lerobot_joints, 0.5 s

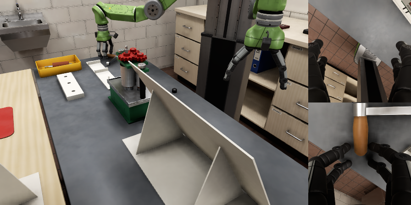R joints 64 -3 40 56 143 113 55, 267 -583 866, 0 0 -100, 92 40 0, 31, tips 18 -23 147, 18 24 146, -18 24 147, -18 -24 146. L joints 20 -20 81 55 113 156 -159, 455 336 1060, 0 0 -100, 32 -95 0, 126, tips 18 74 147, 18 -74 147, -18 -74 147, -18 74 147. Torso joints 833. Base. Camera 1094 508 1345, -65 -56 -52, -65 76 -1
{"right_j1.pos": 64.3, "right_j2.pos": -3.2, "right_j3.pos": 40.3, "right_j4.pos": 55.7, "right_j5.pos": 142.8, "right_j6.pos": 113.3, "right_j7.pos": 55.1, "right_grip.pos": 25, "right_thumb_x.pos": 18.4, "right_thumb_y.pos": -23.4, "right_thumb_z.pos": 146.7, "right_index_x.pos": 18.4, "right_index_y.pos": 23.9, "right_index_z.pos": 146.4, "right_middle_x.pos": -18.4, "right_middle_y.pos": 23.8, "right_middle_z.pos": 146.7, "right_ring_x.pos": -18.4, "right_ring_y.pos": -23.8, "right_ring_z.pos": 146.4, "left_j1.pos": 20.4, "left_j2.pos": -19.6, "left_j3.pos": 80.7, "left_j4.pos": 54.7, "left_j5.pos": 113.0, "left_j6.pos": 156.0, "left_j7.pos": -158.8, "left_grip.pos": 100, "left_thumb_x.pos": 18.4, "left_thumb_y.pos": 74.0, "left_thumb_z.pos": 146.6, "left_index_x.pos": 18.4, "left_index_y.pos": -74.1, "left_index_z.pos": 146.5, "left_middle_x.pos": -18.4, "left_middle_y.pos": -74.1, "left_middle_z.pos": 146.5, "left_ring_x.pos": -18.4, "left_ring_y.pos": 74.1, "left_ring_z.pos": 146.5, "t1.pos": 833.4, "forward.pos": 0.0, "left.pos": 0.0, "turn_left.pos": 0.0}

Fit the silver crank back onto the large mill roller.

{"right_j1.pos": 64.3, "right_j2.pos": -3.2, "right_j3.pos": 40.3, "right_j4.pos": 55.7, "right_j5.pos": 142.8, "right_j6.pos": 113.3, "right_j7.pos": 55.2, "right_grip.pos": 15, "right_thumb_x.pos": 18.4, "right_thumb_y.pos": -14.2, "right_thumb_z.pos": 146.7, "right_index_x.pos": 18.4, "right_index_y.pos": 21.8, "right_index_z.pos": 146.6, "right_middle_x.pos": -18.4, "right_middle_y.pos": 15.1, "right_middle_z.pos": 146.7, "right_ring_x.pos": -18.4, "right_ring_y.pos": -17.0, "right_ring_z.pos": 146.4, "left_j1.pos": 20.4, "left_j2.pos": -19.6, "left_j3.pos": 80.7, "left_j4.pos": 54.7, "left_j5.pos": 113.0, "left_j6.pos": 156.0, "left_j7.pos": -158.8, "left_grip.pos": 100, "left_thumb_x.pos": 18.4, "left_thumb_y.pos": 74.0, "left_thumb_z.pos": 146.6, "left_index_x.pos": 18.4, "left_index_y.pos": -74.1, "left_index_z.pos": 146.5, "left_middle_x.pos": -18.4, "left_middle_y.pos": -74.1, "left_middle_z.pos": 146.5, "left_ring_x.pos": -18.4, "left_ring_y.pos": 74.1, "left_ring_z.pos": 146.5, "t1.pos": 833.4, "forward.pos": 0.0, "left.pos": 0.0, "turn_left.pos": 0.0}
